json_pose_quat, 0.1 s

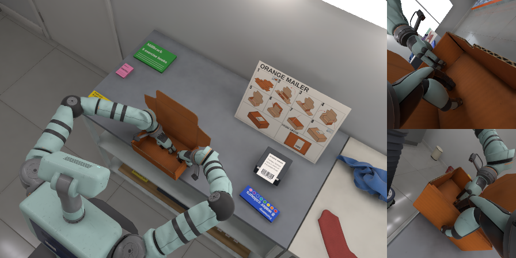R 526 -110 851, 0 4 -100, 5 100 4, 23, tips 13 22 104, 18 57 104, 3 59 104. L 538 -2 835, 5 0 -100, -5 100 0, 27, tips 12 -20 104, 17 -59 104, 3 -59 105. Base. Camera 16 -489 2300, 40 27 -87, 57 -82 1
{"right": {"position": [0.526, -0.110, 0.851], "rotation": [0.001, -0.026, -0.999, -0.019], "gripper": 0.023, "thumb": [0.013, 0.022, 0.104], "index": [0.018, 0.057, 0.104], "middle": [0.003, 0.059, 0.104]}, "left": {"position": [0.538, -0.002, 0.835], "rotation": [0.026, -0.026, 0.999, 0.000], "gripper": 0.027, "thumb": [0.012, -0.020, 0.104], "index": [0.017, -0.059, 0.104], "middle": [0.003, -0.059, 0.105]}, "base": [0.000, 0.000, 0.000]}

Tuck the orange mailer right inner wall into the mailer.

{"right": {"position": [0.527, -0.110, 0.851], "rotation": [0.002, -0.025, -0.999, -0.019], "gripper": 0.006, "thumb": [0.014, 0.033, 0.101], "index": [0.018, 0.049, 0.102], "middle": [0.003, 0.056, 0.103]}, "left": {"position": [0.538, 0.000, 0.824], "rotation": [0.024, -0.026, 0.999, 0.000], "gripper": 0.026, "thumb": [0.013, -0.021, 0.104], "index": [0.017, -0.059, 0.105], "middle": [0.004, -0.059, 0.105]}}
